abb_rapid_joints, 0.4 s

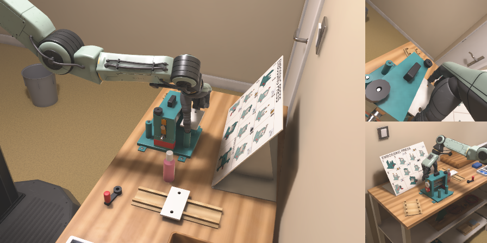R joints -6 44 52 36 -87 -85, 728 193 115, 9 0 -100, -1 100 0, 69, tips 20 -3 149, 19 116 151, 8 54 76, -14 52 67. Torso joints 700. Camera 938 -666 774, -22 76 -61, 95 31 5
MoveAbsJ [-6.2,43.9,51.9,36.1,-87.4,-85.0], vmax, fine, tool0;
g_MoveTo 68.7;
Set_thumb [20.0,-2.8,149.2];
Set_index [19.5,116.4,150.9];
Set_middle [7.8,53.7,75.7];
Set_ring [-14.2,51.5,67.1];
Set_torso [700.3];

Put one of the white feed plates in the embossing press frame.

MoveAbsJ [-6.2,42.9,51.6,36.2,-86.1,-85.9], vmax, fine, tool0;
g_MoveTo 53.3;
Set_thumb [20.0,6.0,150.3];
Set_index [19.8,108.1,152.0];
Set_middle [7.8,53.0,76.3];
Set_ring [-14.2,51.6,67.0];
